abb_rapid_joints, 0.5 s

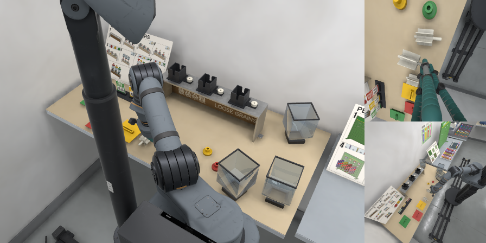R joints -72 20 65 92 -49 23 122, 436 454 82, 27 -3 -96, -56 -82 -13, 11. Torso joints 861. Base. Camera -334 -167 1164, 60 40 -69, 55 -84 -1
MoveAbsJ [-72.0,20.2,65.2,91.8,-49.4,22.6,122.1], vmax, fine, tool0;
g_MoveTo 10.8;
Set_torso [861.0];
Set_base [0.0,0.0,0.0];

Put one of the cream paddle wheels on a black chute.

MoveAbsJ [-56.5,16.1,52.4,97.6,-37.3,25.2,95.5], vmax, fine, tool0;
g_MoveTo 0.0;
Set_base [0.0,0.1,0.0];
